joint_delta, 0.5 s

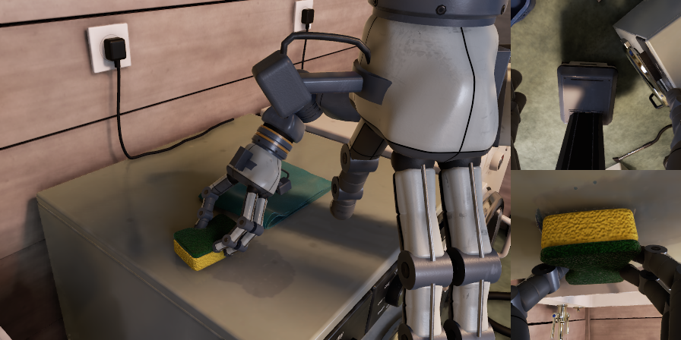R joints 35 82 132 39 -67 -165, 638 -404 28, 56 31 -77, -49 87 0, 46, tips 0 -33 146, 12 31 146, -12 30 147. L joints -23 110 167 0 -110 113, 556 -50 250, 0 0 -100, 0 -100 0, 126, tips 0 75 145, 12 -74 147, -12 -74 147. Torso joints 634. Camera 670 155 427, -14 -88 -46, -99 14 3

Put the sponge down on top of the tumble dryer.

R472490444496526518485t500504500i500496500m500497500
